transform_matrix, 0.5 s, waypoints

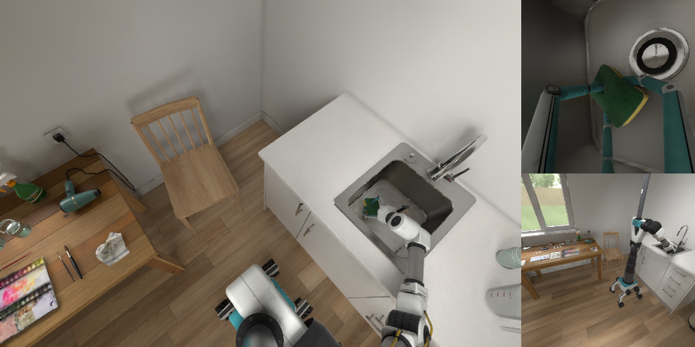R 705 22 779, 38 43 -82, -54 -61 -58, 39, tips 0 -15 198, 29 16 199, -26 14 199. Base. Camera 20 42 1966, 28 35 -89, 77 -64 0
matrix: 0.748 -0.542 0.382 0.705 -0.663 -0.612 0.430 0.022 0.001 -0.575 -0.818 0.779; gripper: 0.039; thumb: 0.000 -0.015 0.198; index: 0.029 0.016 0.199; middle: -0.026 0.014 0.199
base: 0.000 0.000 0.000

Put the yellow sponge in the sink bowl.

matrix: 0.748 -0.542 0.383 0.705 -0.664 -0.612 0.430 0.022 0.001 -0.575 -0.818 0.763; gripper: 0.024; thumb: 0.000 -0.011 0.197; index: 0.023 0.013 0.198; middle: -0.021 0.012 0.197
base: 0.000 -0.001 0.000
